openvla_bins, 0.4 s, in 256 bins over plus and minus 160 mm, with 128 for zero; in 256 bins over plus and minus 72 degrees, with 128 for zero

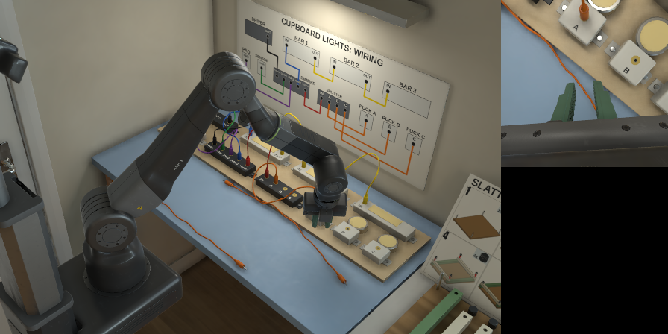R 195 154 1670, -1 59 81, 100 4 -1, 24. Camera 1233, 1 -79 -61

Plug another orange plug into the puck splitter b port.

136 150 111 82 114 112 48
